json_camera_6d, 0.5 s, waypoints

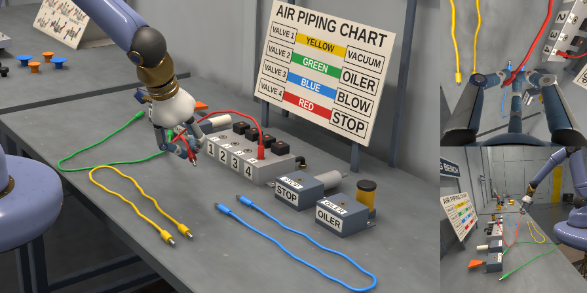R -60 6 1433, 29 74 61, 90 -43 9, 8, tips 0 -14 146, 9 9 144, -3 9 143. Base. Camera 714, 1 -92 -40
{"arm": {"position": [-0.060, 0.006, 1.433], "rotation": [-0.331, -0.516, 0.790, 0.897, -0.432, 0.094], "gripper": 0.008, "thumb": [0.000, -0.014, 0.146], "index": [0.009, 0.009, 0.144], "middle": [-0.003, 0.009, 0.143]}, "base": [0.000, 0.000, 0.000]}

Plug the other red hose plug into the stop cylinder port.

{"arm": {"position": [0.008, 0.005, 1.366], "rotation": [-0.149, -0.743, 0.653, 0.888, -0.391, -0.243], "gripper": 0.028, "thumb": [0.000, 0.018, 0.124], "index": [-0.022, -0.013, 0.115], "middle": [0.023, -0.013, 0.115]}, "base": [0.000, 0.000, 0.000]}
